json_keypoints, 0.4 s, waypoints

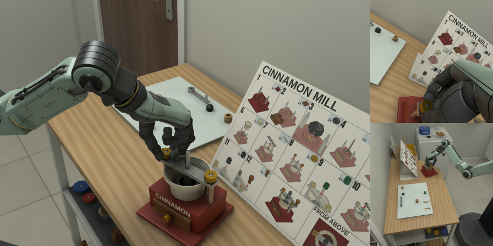R 468 -549 145, 1 0 -100, 94 -35 1, 12, tips 15 39 148, 30 74 150, 7 67 147, -14 51 67. Base. Camera 46 -1087 668, 55 63 -55, 75 -66 0
{"arm": {"points": [466.2, -549.1, 265.4, 452.7, -543.1, 145.2, 482.9, -554.4, 145.6], "thumb": [15.0, 39.1, 147.5], "index": [30.4, 74.3, 150.2], "middle": [6.8, 66.6, 147.4], "ring": [-13.5, 51.4, 67.3]}, "base": [0.0, 0.0, 0.000]}

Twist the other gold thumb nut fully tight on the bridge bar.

{"arm": {"points": [467.5, -548.4, 265.3, 451.9, -541.7, 145.1, 485.7, -554.3, 145.4], "thumb": [15.5, 37.0, 147.8], "index": [30.8, 76.5, 150.5], "middle": [6.8, 69.0, 147.7], "ring": [-13.5, 50.9, 67.6]}, "base": [-0.2, 0.0, 0.000]}
